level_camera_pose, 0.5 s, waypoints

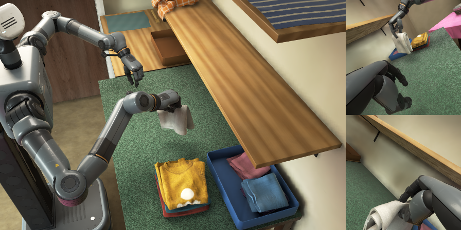R -12 848 957, 27 92 29, 75 -39 53, 0, tips 12 36 122, 24 54 125, 6 45 63, -14 43 56. L -201 931 1235, 10 97 -20, -73 21 65, 14, tips 16 -25 123, 25 -67 124, 6 -44 75, -13 -40 66. Base. Camera 1070, -1 68 73, 100 2 0
R497712489527592529575461553000t500500500i500500500m500500500r500500500 L450733559510597480427521565014t500500500i500500500m500500500r500500500 B500500500

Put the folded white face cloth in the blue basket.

R501712487536590525586458530000t506515495i498483492 Lr500500499
